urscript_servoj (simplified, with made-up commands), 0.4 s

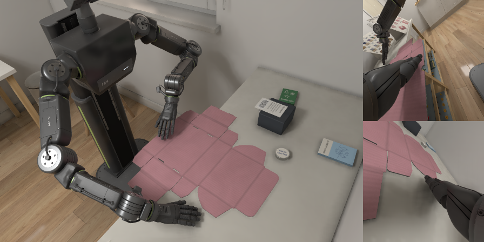R joints 50 43 -53 63 91 -50 -46, 625 -279 788, 6 6 -100, 70 71 9, 25, tips 46 87 63, 22 120 81, 4 129 85, -15 122 82, -34 103 71. L joints 31 45 -62 131 48 -62 0, 335 44 801, 1 0 -100, -31 95 0, 25, tips 46 -87 62, 23 -120 81, 3 -128 86, -15 -121 82, -34 -103 72. Torso joints 683. Base. Camera 954 -533 1665, -48 52 -71, 79 61 -9
right: servoj([0.8800, 0.7511, -0.9288, 1.0956, 1.5842, -0.8766, -0.7965])
right: rq_move(177)
right: set_thumb([0.046, 0.087, 0.063])
right: set_index([0.022, 0.120, 0.081])
right: set_middle([0.004, 0.129, 0.085])
right: set_ring([-0.015, 0.122, 0.082])
right: set_little([-0.034, 0.103, 0.071])
left: servoj([0.5390, 0.7890, -1.0891, 2.2829, 0.8388, -1.0887, -0.0023])
left: rq_move(177)
left: set_thumb([0.046, -0.087, 0.062])
left: set_index([0.023, -0.120, 0.081])
left: set_middle([0.003, -0.128, 0.086])
left: set_ring([-0.015, -0.121, 0.082])
left: set_little([-0.034, -0.103, 0.072])
set_torso([0.683])
set_base([0.000, 0.000, 0.0000])

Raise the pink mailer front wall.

right: servoj([0.8816, 0.7382, -0.9275, 1.0836, 1.5863, -0.8786, -0.8076])
right: set_thumb([0.047, 0.087, 0.062])
right: set_ring([-0.015, 0.121, 0.082])
right: set_little([-0.034, 0.104, 0.071])
left: servoj([0.5026, 0.7743, -1.1173, 2.2106, 0.8144, -1.0229, -0.0527])
left: rq_move(178)
left: set_thumb([0.047, -0.087, 0.062])
left: set_index([0.023, -0.121, 0.081])
left: set_middle([0.004, -0.128, 0.086])
left: set_ring([-0.015, -0.122, 0.082])
left: set_little([-0.034, -0.103, 0.071])
set_base([0.000, 0.000, 0.0006])
